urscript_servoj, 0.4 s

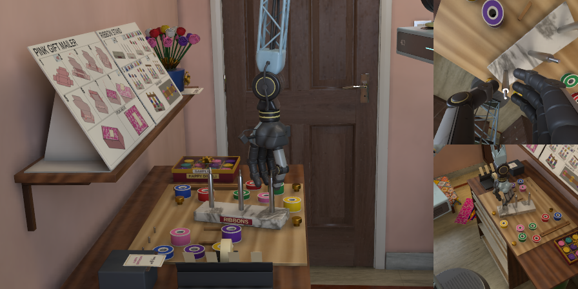R joints -10 59 -3 116 -153 -6 -133, 589 61 142, 0 0 -100, 40 -91 0, 27, tips 0 -26 176, 30 24 178, 0 24 178, -30 23 178. Torso joints 859. Camera 799 1703 680, -3 -97 -25, -100 5 -4
servoj([-0.1664, 1.0211, -0.0572, 2.0288, -2.6659, -0.1086, -2.3239])
rq_move(210)
set_thumb([0.000, -0.026, 0.176])
set_index([0.030, 0.024, 0.178])
set_middle([0.000, 0.024, 0.178])
set_ring([-0.030, 0.023, 0.178])
set_torso([0.859])

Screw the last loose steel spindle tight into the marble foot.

servoj([-0.1661, 1.0209, -0.0572, 2.0287, -2.6573, -0.1104, -2.3258])
rq_move(222)
set_thumb([0.000, -0.021, 0.176])
set_index([0.030, 0.020, 0.178])
set_middle([0.000, 0.020, 0.178])
set_ring([-0.030, 0.019, 0.178])
